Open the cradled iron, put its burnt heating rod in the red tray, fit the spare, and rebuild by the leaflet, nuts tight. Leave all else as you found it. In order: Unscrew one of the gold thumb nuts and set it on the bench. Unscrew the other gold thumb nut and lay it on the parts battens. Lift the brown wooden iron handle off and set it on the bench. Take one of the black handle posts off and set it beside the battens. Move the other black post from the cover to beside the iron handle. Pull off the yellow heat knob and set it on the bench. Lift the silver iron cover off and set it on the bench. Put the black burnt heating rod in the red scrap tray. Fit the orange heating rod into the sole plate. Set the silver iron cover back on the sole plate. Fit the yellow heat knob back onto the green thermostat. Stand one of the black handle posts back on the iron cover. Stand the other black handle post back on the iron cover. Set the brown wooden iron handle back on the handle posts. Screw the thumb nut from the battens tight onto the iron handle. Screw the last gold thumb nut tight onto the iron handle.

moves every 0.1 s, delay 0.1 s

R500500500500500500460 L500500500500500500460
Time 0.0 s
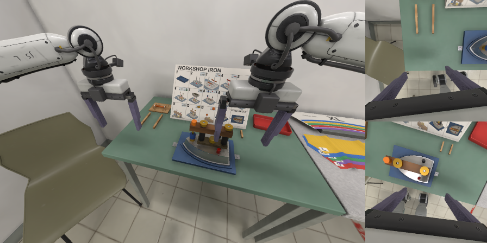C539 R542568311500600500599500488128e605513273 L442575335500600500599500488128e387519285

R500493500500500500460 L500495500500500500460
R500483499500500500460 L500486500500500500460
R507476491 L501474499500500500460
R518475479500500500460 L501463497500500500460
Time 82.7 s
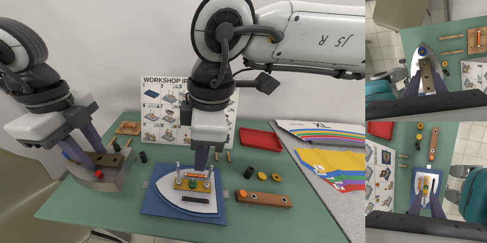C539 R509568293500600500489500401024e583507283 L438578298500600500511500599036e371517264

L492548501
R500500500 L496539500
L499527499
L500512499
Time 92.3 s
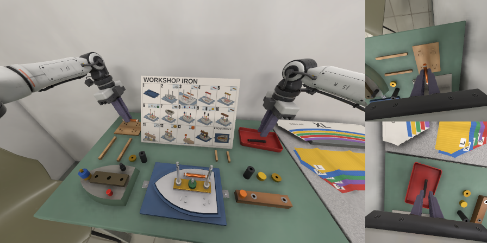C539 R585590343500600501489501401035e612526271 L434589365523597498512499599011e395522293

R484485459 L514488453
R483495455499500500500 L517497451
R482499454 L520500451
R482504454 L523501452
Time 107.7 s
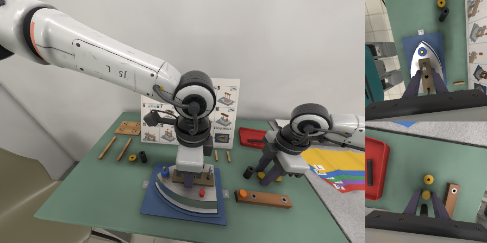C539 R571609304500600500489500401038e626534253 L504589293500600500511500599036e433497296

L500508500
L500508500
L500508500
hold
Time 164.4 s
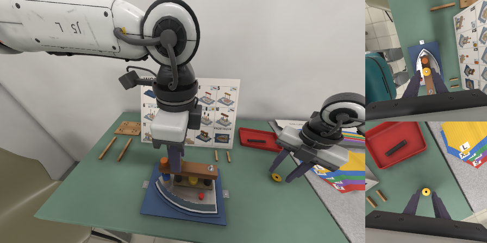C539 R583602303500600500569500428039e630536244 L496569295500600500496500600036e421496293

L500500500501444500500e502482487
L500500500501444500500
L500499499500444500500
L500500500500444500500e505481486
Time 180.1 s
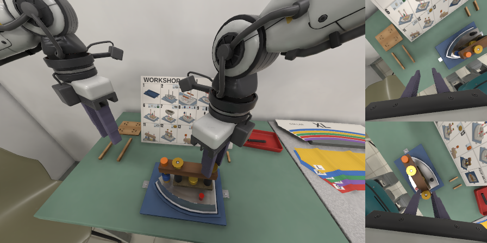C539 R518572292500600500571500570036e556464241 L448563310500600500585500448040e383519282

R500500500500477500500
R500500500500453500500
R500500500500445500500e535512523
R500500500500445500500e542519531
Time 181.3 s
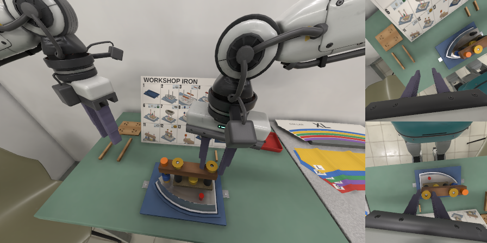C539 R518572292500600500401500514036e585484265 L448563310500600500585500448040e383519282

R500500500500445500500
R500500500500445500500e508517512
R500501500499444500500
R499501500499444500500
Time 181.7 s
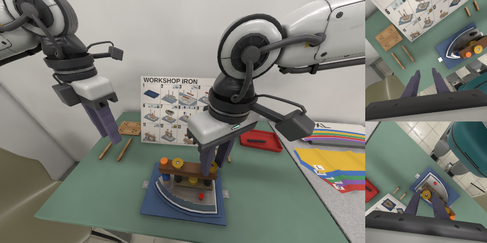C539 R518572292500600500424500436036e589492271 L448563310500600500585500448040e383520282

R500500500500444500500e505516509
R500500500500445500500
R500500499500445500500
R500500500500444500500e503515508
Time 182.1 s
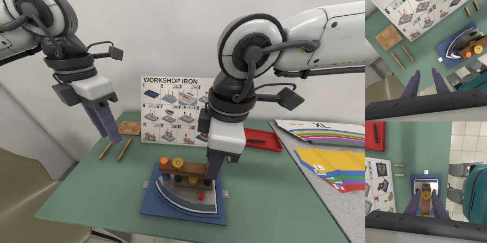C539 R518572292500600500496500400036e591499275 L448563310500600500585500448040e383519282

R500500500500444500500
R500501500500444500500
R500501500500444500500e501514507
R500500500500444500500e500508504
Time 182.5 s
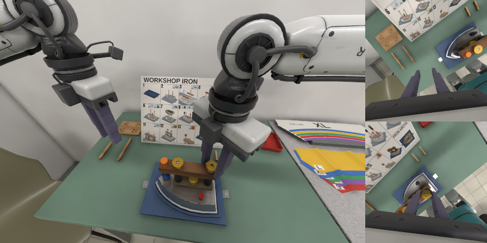C539 R518572292500600500572500431036e592506278 L448563310500600500585500448040e383519282

R500500500500444500500
R500500500500445499500e499510505
R500500500500445499500
R500500500500444500500 L500500500
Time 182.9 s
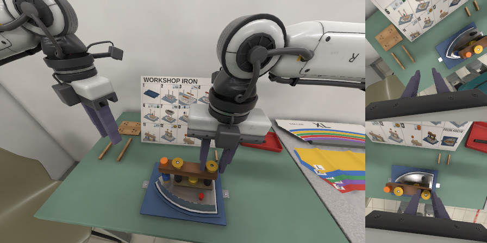C539 R518572292500600500600500507036e592510280 L448563310500600500585500448040e383519282

R500500500500444500500e500512505
R500500500500448500464
R500500499500467500500
R500501500500488500500
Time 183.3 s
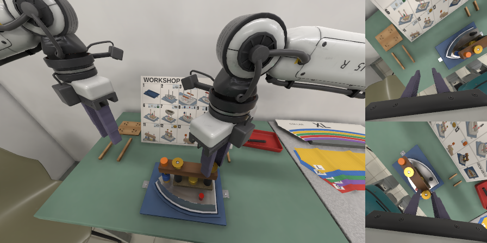C539 R518572292500600500572500569036e592515282 L448563310500600500585500448040e383519282

hold
hold
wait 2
R500500500500524500500
R500500500500547500500e500487495
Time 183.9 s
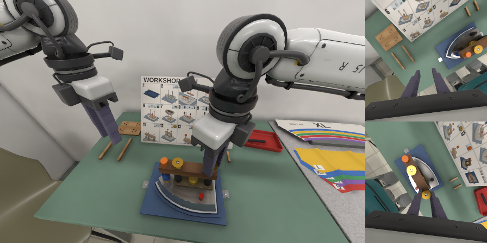C539 R518572292500600500574500568027e592515282 L448563310500600500585500448040e383519282

R500500500500555500500
R500500500500555500500
R500500500500556500500e499485494
R500500500500556500500
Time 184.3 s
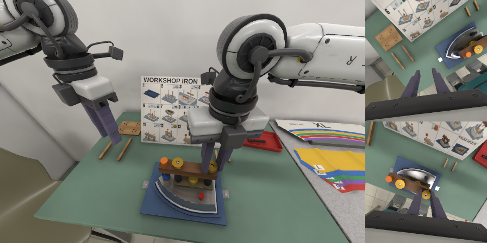C539 R518572292500600500600500492027e592508279 L448563310500600500585500448040e383519282

R500500500500556500500
R500500500500556500500e498485493
R500500500500556500500
R501500500500556500500e498484492
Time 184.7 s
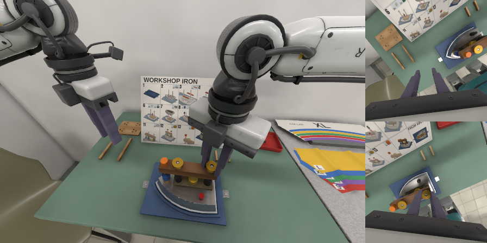C539 R517572292500600500561500421027e591502277 L448563310500600500585500448040e383519282

R501500500500556500500
R501500500500556500500e497483490
R501500500500556500500
R501500500500556500500
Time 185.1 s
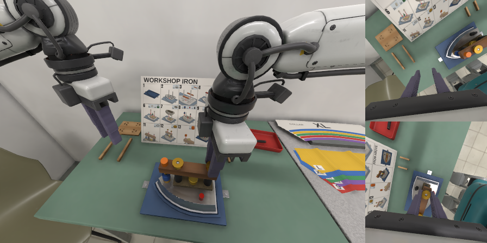C539 R518572292500600500482500402027e590495273 L448563310500600500585500448040e383519282

R501500500500556500500e495482489
R501500500500555500500
R501500500500555500500
R500500499500556500500e491481486
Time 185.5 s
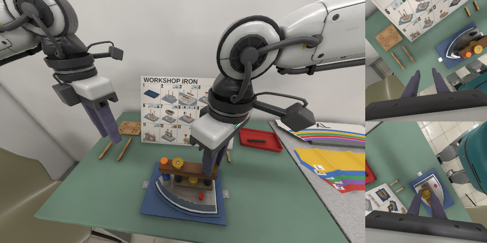C539 R518572292500600500415500447027e587488268 L448563310500600500585500448040e383519282

R500500499500556500500
R500500499500556500500
R500500499500556500500
R500500499500556500500e485481483
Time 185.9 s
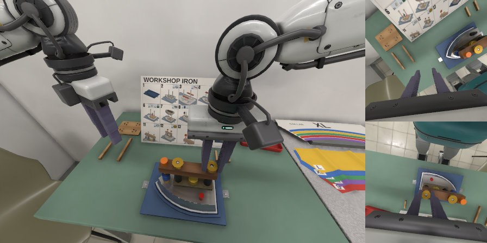C539 R518572292500600500404500529027e582480262 L448563310500600500585500448040e383519282

R500500499500556500500
R500500500500555500500
R500500500500555500500e488489489
R500500500500556500500
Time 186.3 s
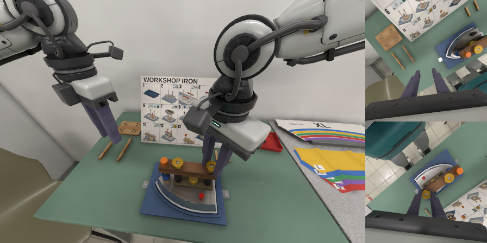C539 R518572292500600500457500590027e575473256 L448563310500600500585500448040e383519282

R500500500500556500500
R500500500500555500500
R500500500500554500500
R500500499500551499510e454483470
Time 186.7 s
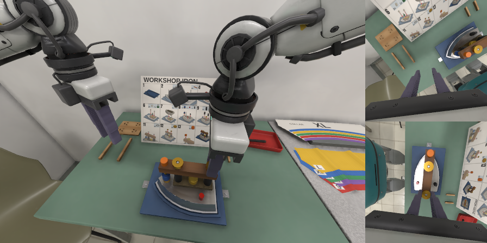C539 R518572292500600500538500593027e566467248 L448563310499600500585500448040e383519282

R500500500500533499509e457487473
R500500500500513500500
hold
hold
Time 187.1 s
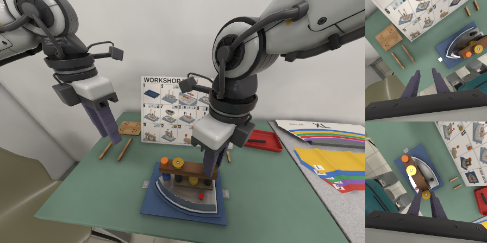C539 R518572292499600500572501570036e556464241 L448563310499600500585500448040e383519282

R499500500500499499500
hold
hold
hold
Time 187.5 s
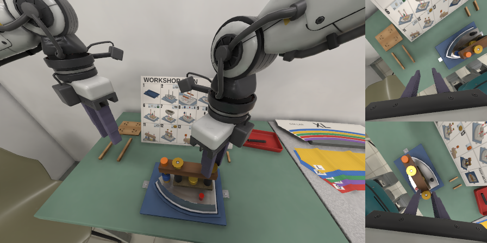C539 R518572292500600500571500570036e555464241 L448563310500600500585500448040e383519282

R500500500500477500500
R500500500500453500500
R501500500500444500500e536512524
R500500500500444500500e544520531
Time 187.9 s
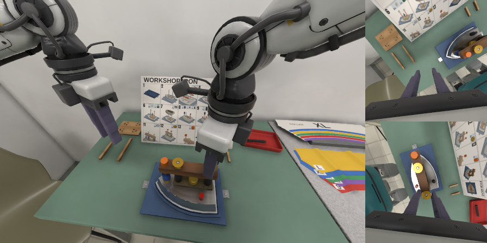C539 R518572292500600500534500594036e565467248 L448563310500600500585500448040e383519282

R500500500500445500500
R500500501500445500500
R500500500500445500500
R500500500500445500500
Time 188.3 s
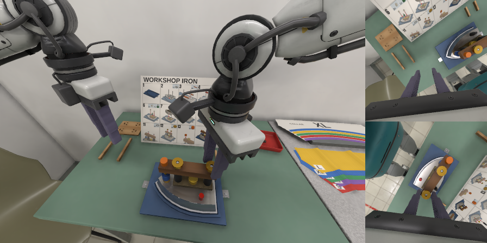C539 R518572292500600500452500588036e578475258 L448563310500600500585500448040e383519282

R500500500500445500500
R500500500500445500500
R500500500500444500500
R500500500499444500500
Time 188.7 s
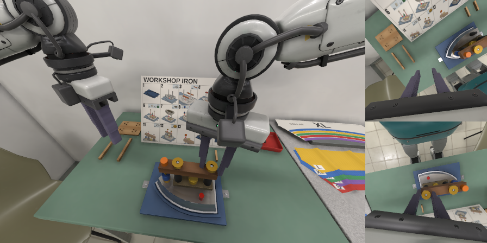C539 R518572292500600500403500524036e585484265 L448563310500600500585500448040e383519282

R500501500499445500500e509517513
R500500500500445500500
R499500499500444500500
R500500500500444500500
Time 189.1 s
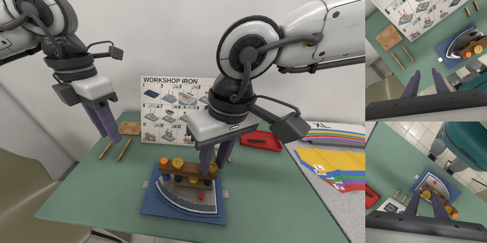C539 R518572292500600500417500444036e588492271 L448563310500600500585500448040e383519282

R500500500500444500500e506516509
R500500500500444500500
R500501500500445500500
R500501500499445500500e503515508
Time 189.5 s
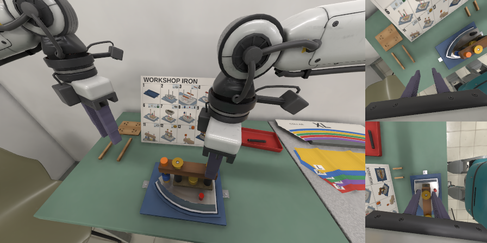C539 R518572292500600500486500401036e591499275 L448563310500600500585500448040e383519282

R500500500499444500500
R500500500500444500500
R500500500500444500500e502513507
R500500499500444500500e500507504
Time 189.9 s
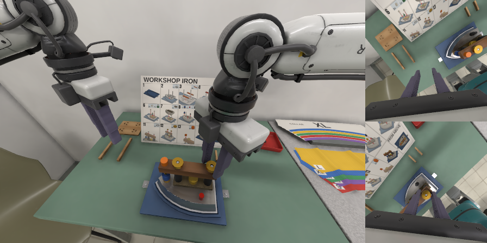C539 R518572292500600500564500423036e592506278 L448563310500600500585500448040e383519282

R499500500500444500500
R500501500500444500500e500511505
R500500500500445500500
R500500500500445500500
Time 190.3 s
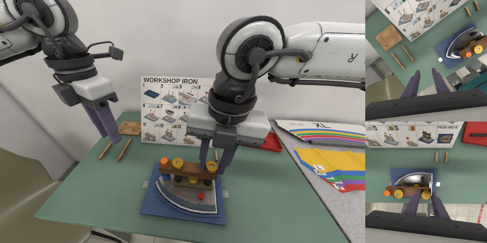C539 R518573292500600500600500497036e592510280 L448563310500600500585500448040e383519282

R500500500500444500500
R500500500500448500464e499510504
R500500500500467500500
R500500500
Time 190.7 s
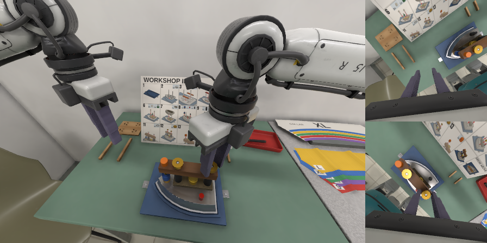C539 R518572292500600499574501567036e592515282 L448563310500600500585500448040e383519282

hold
R500500500501500500500
hold
hold
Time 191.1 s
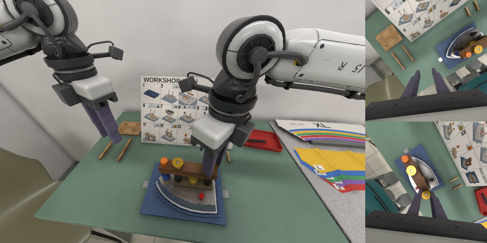C539 R518572292500600500571500571027e592515282 L448563310500600500585500448040e383519282

hold
hold
R500500500500523499500
R500500500500547499500
R500500500500555500500e500485494
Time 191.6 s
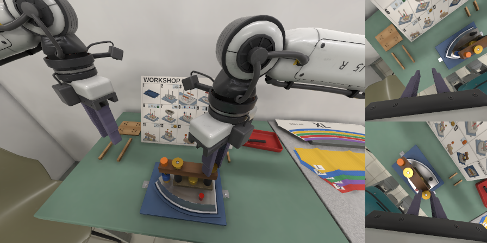C539 R518572292500600500590500543027e592513281 L448563310500600500585500448040e383519282

R500500500500556500500
R500500500500556500500
R500500500500556500500
R500500500500556500500e499484493
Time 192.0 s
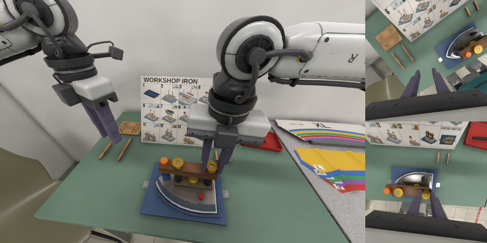C539 R518572292500600500592500462027e592507279 L448563310500600500585500448040e383519282

R500500500500556500500
R500500500500556500500
R500500500500556500500e497484492
R500500500500556500500
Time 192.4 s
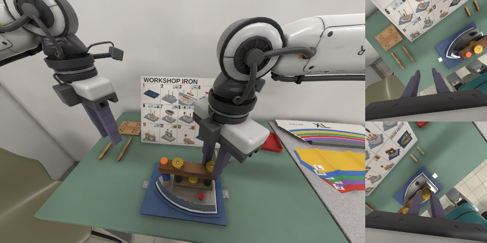C539 R517573292500600500533500406027e591501276 L448563310499600500585500448040e383519282

R500500500500556500500
R500500500500555500500e495483490
R500500500500555500500
R500500500500556500500
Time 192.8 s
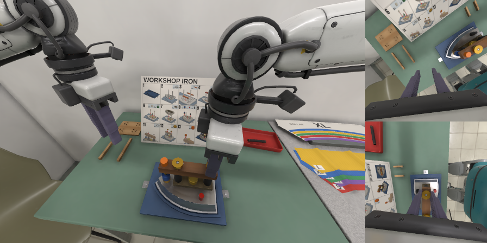C539 R518572292500600500453500412027e589493272 L448563310500600500585500448040e383519282

R500500500500556500500e493482489
R500500500500556500500
R500500500500556500500
R500500500500556500500e490481486
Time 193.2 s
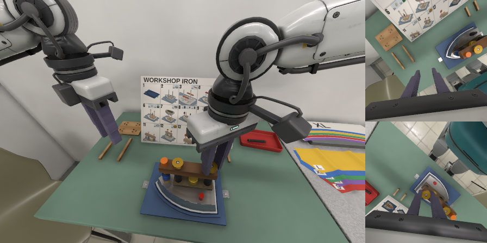C539 R518573292500600500403500477027e586486267 L448563310500600500585500448040e383519282

R500500500500556500500
R500500500500556500500
R500500500500555500500e485481484
R500500500500555500500
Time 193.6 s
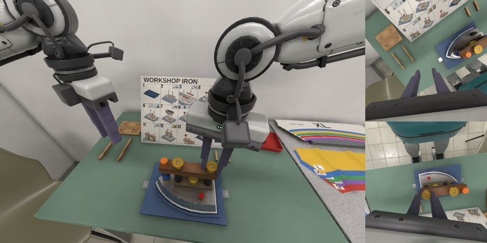C539 R518573292500600500418500557027e580478260 L448563310499600500585500448040e383519282

R500500500500556500500
R500500500500556500500e489490489
R500500500500556500500
R500500500500556500500
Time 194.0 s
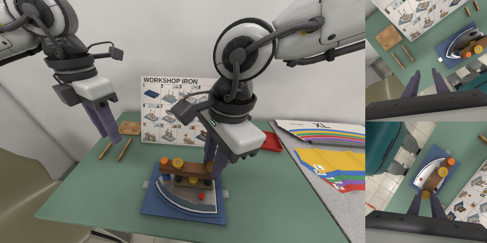C539 R518573292500600500487500599027e574472254 L448563310499600500585500448040e383519282

R500500500500555500500
R500500500500554499500
R500500499500551499500e454483469
R500500500500534500500e457487471
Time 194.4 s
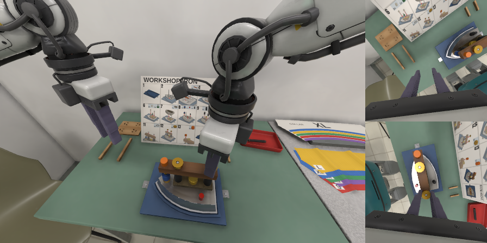C539 R517573292500600500562501578027e560465244 L448563310499600500585500448040e383519282

hold
hold
hold
R500500500500501500513
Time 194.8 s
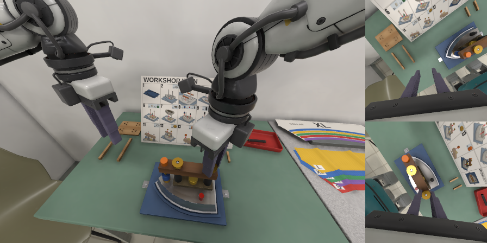C539 R518573292500600500570500571027e556464241 L448563310500600500585500448040e383519282

hold
hold
hold
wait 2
R500499500
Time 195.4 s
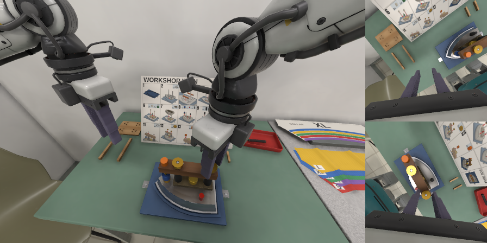C539 R518573292500600500571500571040e555464241 L448563310500600500585500448040e383519282

R500492500
R502484500
R514479501500498500500
R528478503500495500500
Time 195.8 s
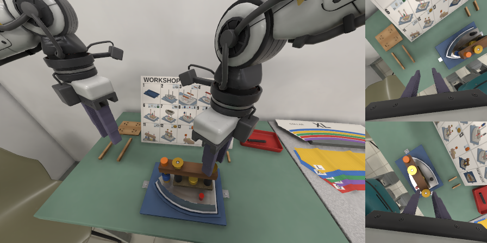C539 R520567292500600500570500571040e559463238 L448563310500600500585500448040e383519282

R542485504500493500500e544502496
R552494504500493499500e559510503
R556500505500494499500e566518505
R556501505500494499500e565524503
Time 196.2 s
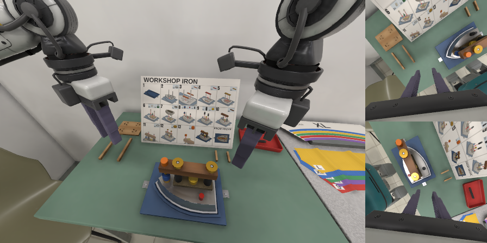C539 R541563294499600500563500578040e582467238 L448563310500600500585500448040e383519282

R555501505500494499500e563530500
R554501505500494499500e558535498
R545501505500493499500e545533497
R533500503500494499500e530525497
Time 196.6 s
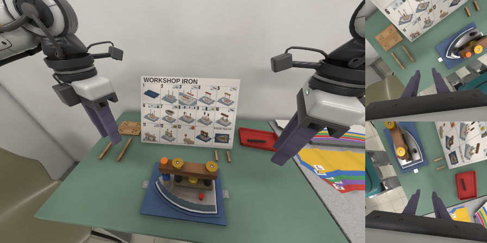C539 R563563296499600500555500584040e607481237 L448563310500600500585500448040e383520282

R518500502500496499500e515514499
R506500501
hold
hold
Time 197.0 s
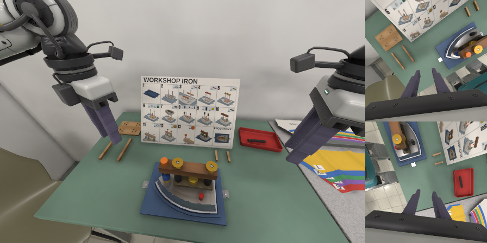C539 R568563296500600500552500585040e612485236 L448563310500600500585500448040e383519282

hold
hold
hold
hold
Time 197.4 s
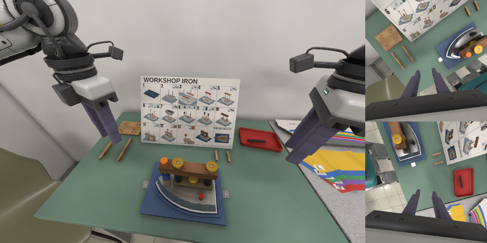C539 R567563296500600500552500585040e611485236 L448563310500600500585500448040e383519282

hold
hold
hold
hold
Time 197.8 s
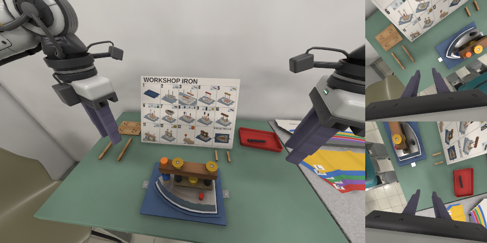C539 R567563296500600500552500585040e611485236 L448563310500600500585500448040e383519282

done
